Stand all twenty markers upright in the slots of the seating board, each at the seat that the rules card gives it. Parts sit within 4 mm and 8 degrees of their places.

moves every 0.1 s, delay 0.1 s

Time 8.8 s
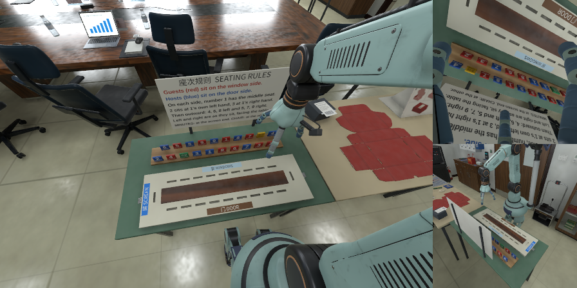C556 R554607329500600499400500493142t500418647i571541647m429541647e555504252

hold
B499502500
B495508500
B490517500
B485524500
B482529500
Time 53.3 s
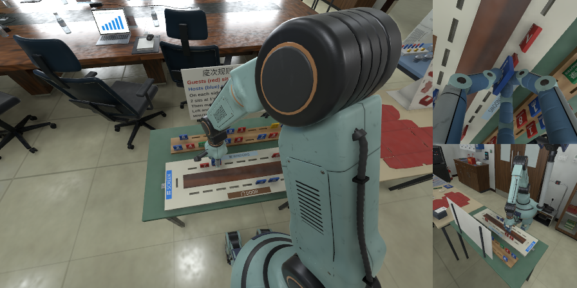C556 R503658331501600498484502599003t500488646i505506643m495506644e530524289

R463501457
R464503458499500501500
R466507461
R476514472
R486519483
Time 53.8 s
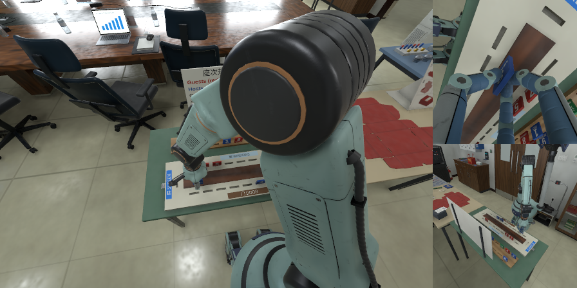C556 R482659306501600498484502599003t500488646i505506643m495506644e519522281

R494513493
hold
R500500501
hold
hold
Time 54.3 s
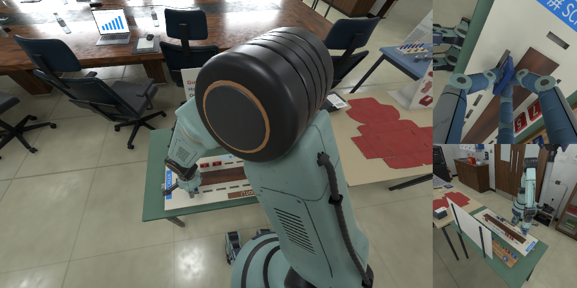C556 R478664302501600498484502599003t500488646i505506643m495506644e514525281

R500500500
R501503499
R502508497501500500500
R502512497502499500500
R500514498
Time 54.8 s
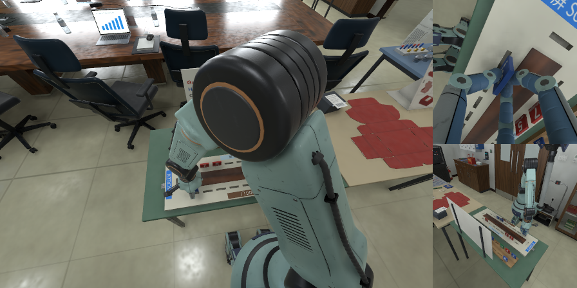C556 R479667301501600499484502599003t500488646i505506643m495506644e514526282

R500515499
R500515500
R500511500
R500505500
hold
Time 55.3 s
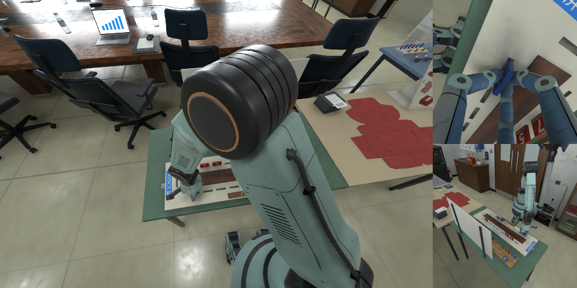C556 R479673301501600499484501599003t500488646i505506643m495506644e510531284

hold
R500502501t500512494i488492492m512492492
Rt500499500i499500500m501500500
Rt500498500i502501500m498501500
Rt500496500i503502500m497502500
Rt500493500i507503501m492503501
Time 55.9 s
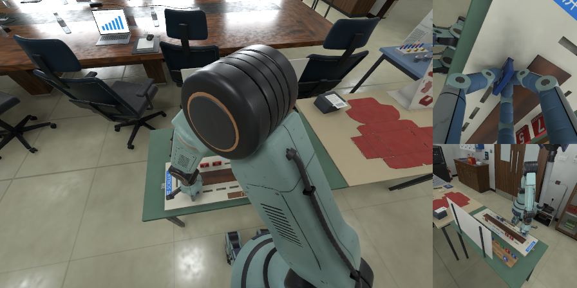C556 R479673301501600499484501599006t500486646i507507644m493507644e509531285

Rt500492500i509503502m491503502
Rt500495500i508502502m491503502
R500492500i506502501
R500481501i504501501
R497475506
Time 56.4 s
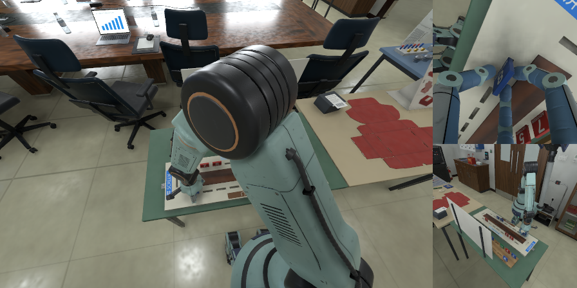C556 R479672301501600499484501599025t500478646i516510646m483511646e510530284

R493477516m499500500
R488485529
R483494539
R480499544499501500500
R479501546
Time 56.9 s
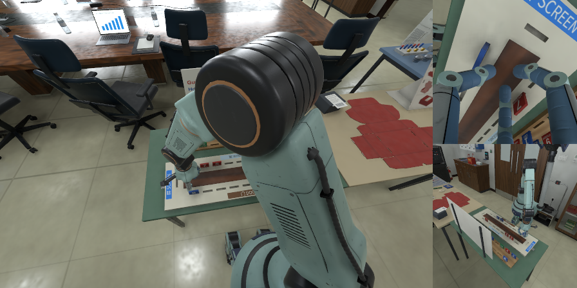C556 R474663313501600499484501599028t500478646i519511646m482511646e513528285

R480502546
R480502546
R480501546
R479501546
R481502544
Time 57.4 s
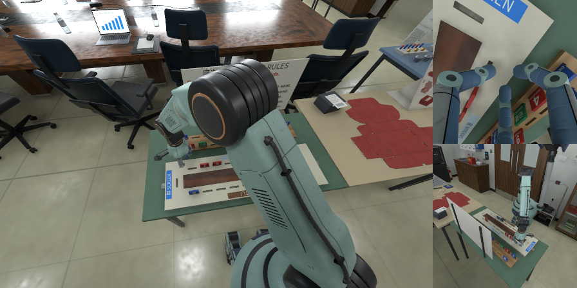C556 R463664338501600498484502599028t500478646i519511646m482511646e508541295

R481502543
R483501537
R487501529
R492501518
R497500507
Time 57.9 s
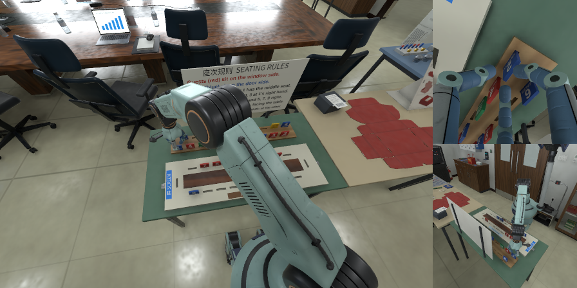C556 R453664358501600498484502599028t500478646i519511646m482511646e504558304

hold
hold
R500500500
R500503501
R500509501
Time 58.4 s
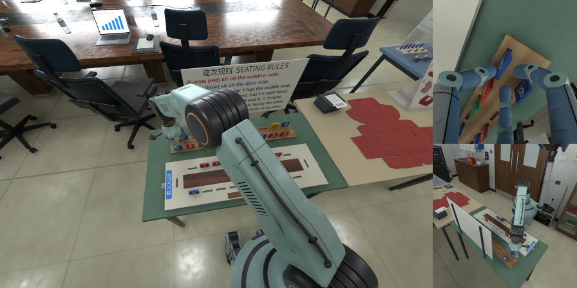C556 R453664360500600498484502599028t500478646i519511646m482511646e503559305

R500514501t500504500i496498500m503498500
R500515500
R500514500t500504500i496498500m504498500
R500512500t500504500i496498500m504498500
R500509500t500504500i496498500m504498500
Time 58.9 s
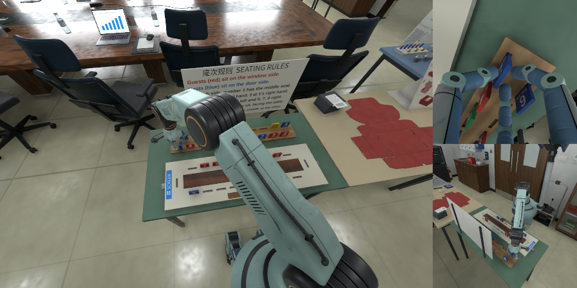C556 R453670361500600498484502599021t500481646i516509646m484510646e502563306

Rt500504500i496497500m504497500
Rt500504500i496497500m504497500
Rt500499500i496497500m504497500
Rt500504498i494496497m506496497
Rt500514493i484490489m516490489
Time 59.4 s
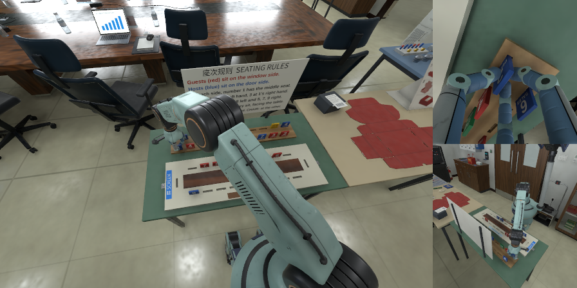C556 R453673361500600498484502599011t500485647i511507647m489507647e502564306

Rt500523487i476486480m523486481
R500493500t500523486i476485479m523485480
R500479500t500523486m523485481
R504469497
R511467492499500500500
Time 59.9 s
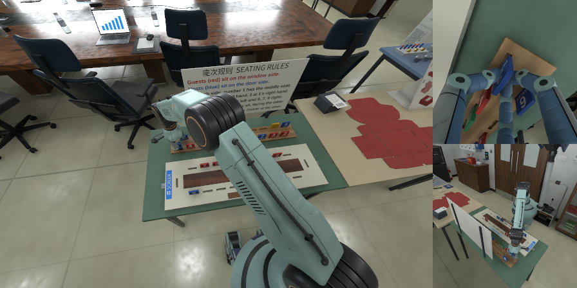C556 R453669361500600499484501599003t500487645i505505644m494505644e503562305

R522473484
R534485476
R542494471
R543499470
R543500469
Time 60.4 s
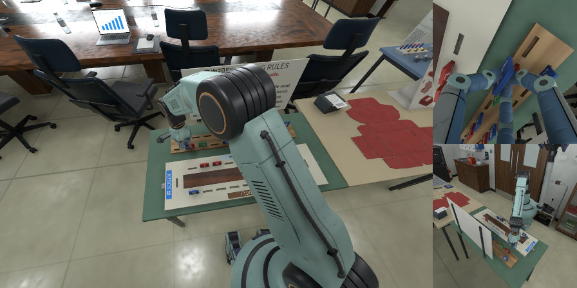C556 R467658351500600498484502599003t500487645i505505644m495505644e512542299

R544500468
R543500469
R544500469
R544500469
R543500470
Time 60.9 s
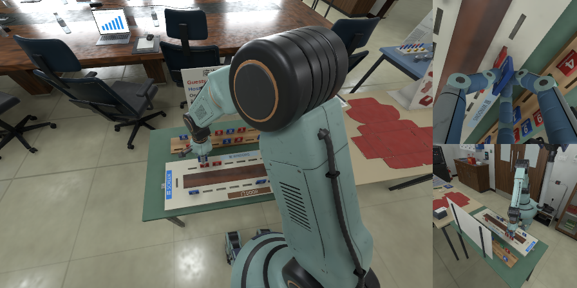C556 R490658334500600498484502599003t500487645i505505644m495505644e525527291

R544500469
R544500469
R543502469
R541506470
R533511476
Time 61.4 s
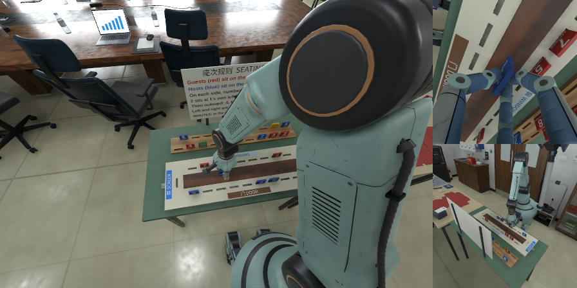C556 R514658317499600498484502599003t500487645i505505644m495505644e536518284

R521517486
R510516493
hold
hold
R500500500
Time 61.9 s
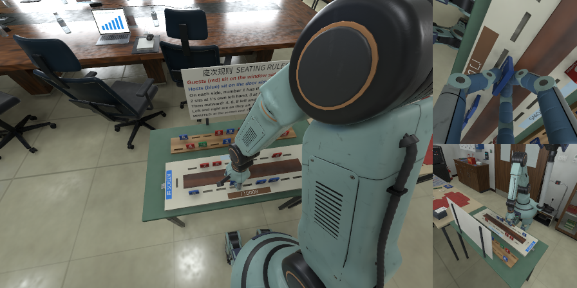C556 R524664309500600498484502599003t500487645i505505644m495505644e538519286

hold
R501503499
R502509496501499500500
R502512495
R500512497
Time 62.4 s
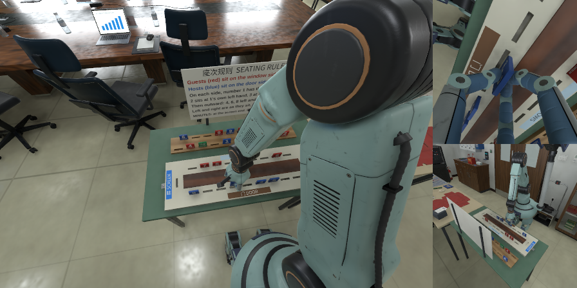C556 R524666309500600498484502599003t500487645i505505644m495505644e538520287

R500511499
R500509500
R500508500
R500509500
R500507500
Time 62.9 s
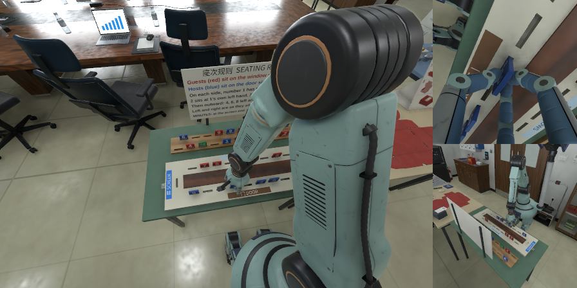C556 R525672308500600498484502599003t500487645i505506644m495505644e535524292

hold
hold
R500501501t500517490i482488486m518488486
Rt500506497i494495496m506496496
R500501501t500499500i501500500m499500500
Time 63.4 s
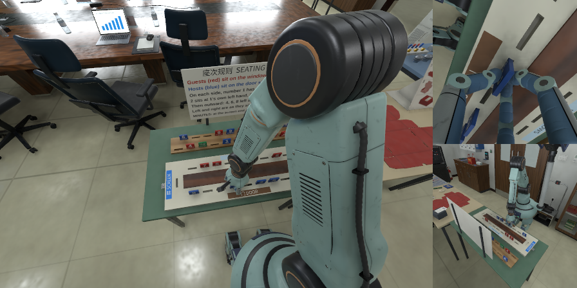C556 R524673308500600499484501599003t500488645i505506644m495506644e535525294

Rt500497500i503501500m497501500
Rt500495500i504502500m496502500
Rt500492500i509504501m491504501
Rt500492501i510504502m490504502
R500494500t500497501i508503502
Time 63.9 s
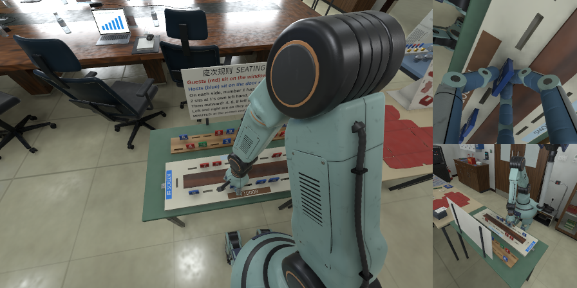C556 R524674308500600498484502599011t500483646i509508644m491507644e535526294

R500482500i505501501
R499475506
R496477518m498500501
R493484532
R490492544
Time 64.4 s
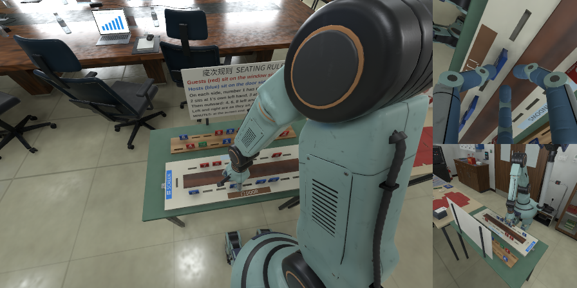C556 R524665312500600499484501599027t500478647i519511646m482511646e538520288

R489499548
R488501550
R489501551
R489501551501501500500
R489502550
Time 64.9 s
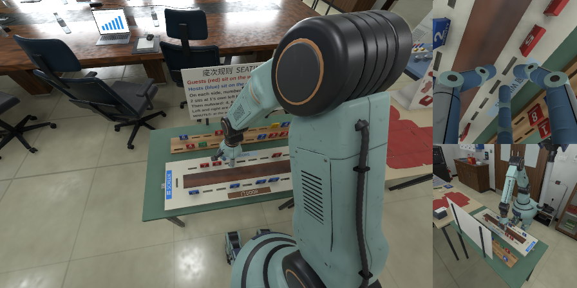C556 R518663337500600498484502599028t500478647i519511646m481511647e537527296

R488502549
R488501550
R489501551
R489501550500500500500
R489502548
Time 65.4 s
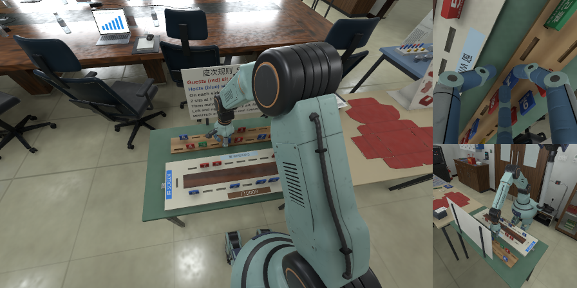C556 R512664362500600498484502599028t500478647i519511646m481511647e533540308

R490502543
R492501533
R495500521
R498500510
hold
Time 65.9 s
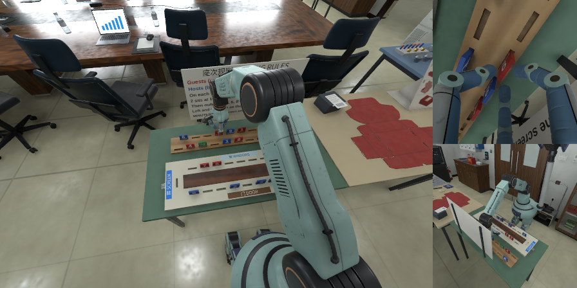C556 R507665385500600497484503599028t500478647i519511646m481511647e531555317

hold
R500505500
R500511500t500505500i496498500m505498500
R500515500
R500515500t500505500m505497500
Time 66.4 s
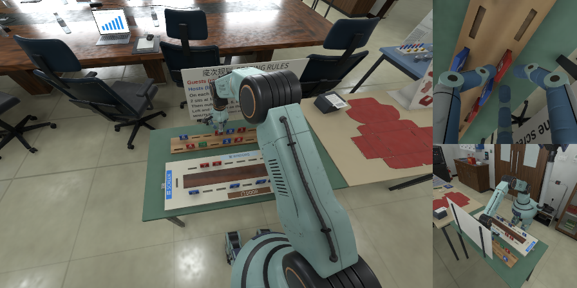C556 R507667385500600498484502599026t500479647i518510646m482510647e531557318

R500513500t500505500i496498500m505497500
R500510500t500505500i496498500m505497500
R500506500t500505500i496498500m505497500
Rt500500499i496497500m501499499
Rt500499499i496497500
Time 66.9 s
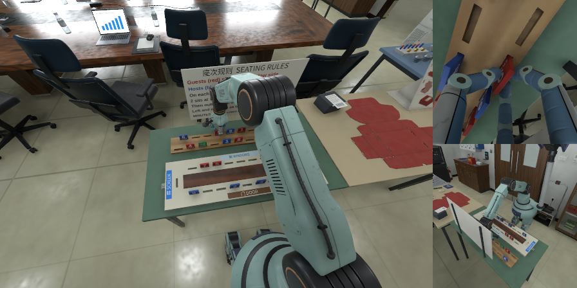C556 R507673385500600498484502599012t500486647i512508647m489507647e530560319

Rt500507497i495496497m508495496
Rt500517492i486491490m518489489
Rt500525486i477486481m526484480
R500498500t500525485i478485481m523483481
R500487500t500523486i480485483m520483483
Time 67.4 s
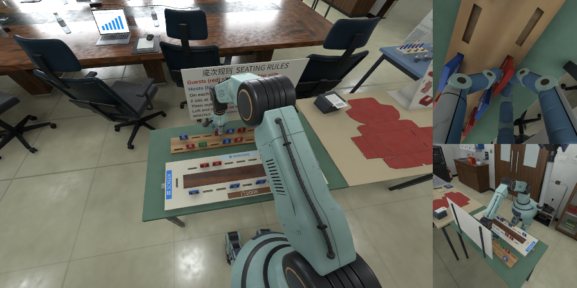C556 R507673385500600498484502599003t500488646i507506644m495506645e530560319

R499474499t500522487i481485484m519483484
R495468493i480486483m521485482
R490469484i480486484m521485483
R482478472t500521488m520485483
R476490462
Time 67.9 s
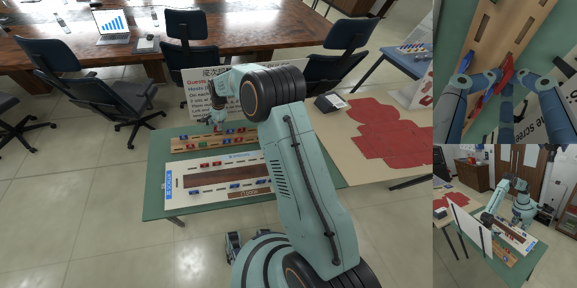C556 R506662383500600498484502599003t500488646i507506644m496506644e530551314

R472497457i481487485
R472499456
R472500456
R471500455
R472500456t500520488m519485484
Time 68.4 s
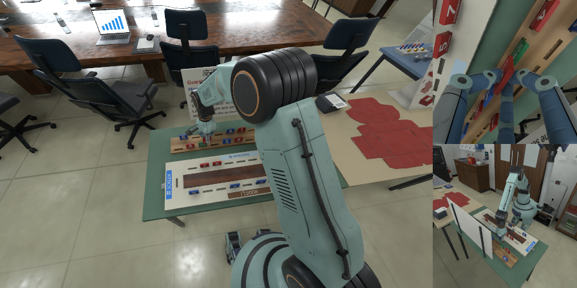C556 R491658359500600499484501599003t500488646i507506644m496506644e524539303

R472500456
R473504458
R475508461
R483515473
R491518486
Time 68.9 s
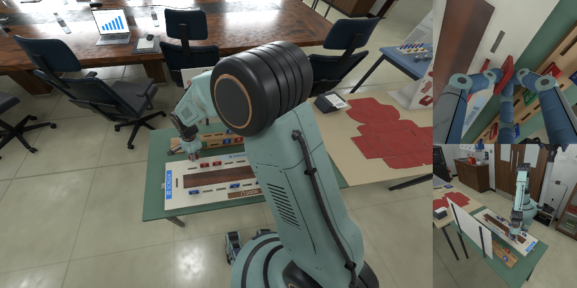C556 R477659338501600499484501599003t500488646i507506644m496506644e516533293

R496513495
hold
hold
hold
R502504498499501500500
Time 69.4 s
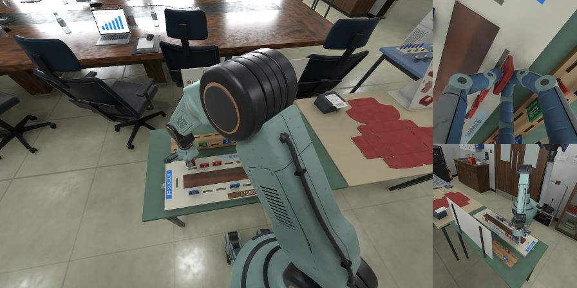C556 R473665333501600498484502599003t500488646i507506644m496506644e514536294

R503509496499502499500
R502513497499501499500
R500514499
R500515500
R500514500
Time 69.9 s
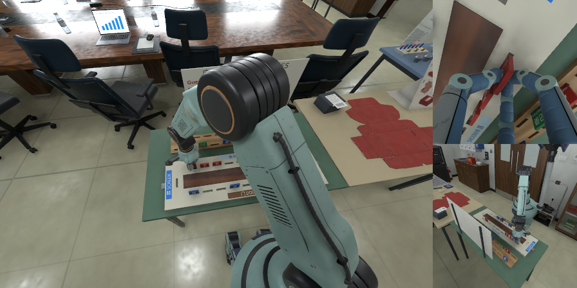C556 R474670331501600497486503599003t500488646i507506644m496506644e512538296

R500508500
hold
R500501500
hold
Rt500516491i485490489m515488488
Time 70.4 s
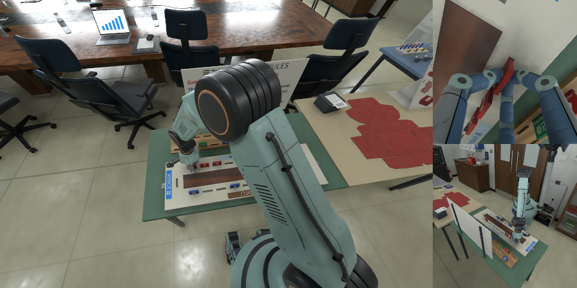C556 R474673332501600497486503599003t500488646i507506644m496506644e511541297

Rt500505498i495496497m505496497
R500500501t500499500i501500500m499500500
Rt500497500i503502500m497502500
Rt500496500i504502500m496502500
Rt500492500i508503501m489504501
Rt500492500i508503502m488504502
Rt500496500i507502502m491502502
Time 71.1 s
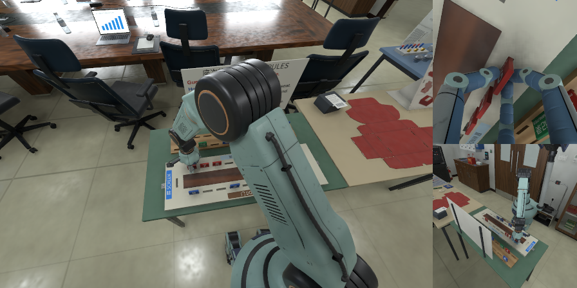C556 R474673332501600497486503599014t500482647i512509645m490509645e511541297

R500494500
R500482501
R497475507m499500500
R493477520
R488485534500500500500
